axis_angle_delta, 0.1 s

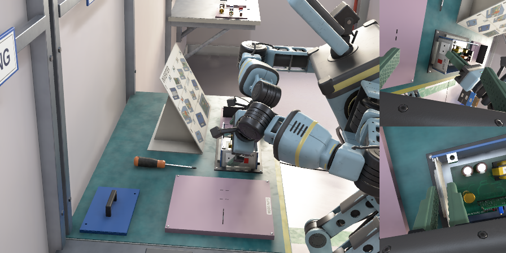R 440 109 59, 38 0 -93, 0 -100 0, 14. L 457 313 180, 25 -72 -65, 0 -67 74, 110. Base. Camera 482 1750 877, 6 -91 -41, -100 -8 3

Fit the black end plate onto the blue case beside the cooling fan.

right position: 0.0 -0.1 1.1
left position: 0.0 0.0 0.0
base: 0.0 0.0 0.0
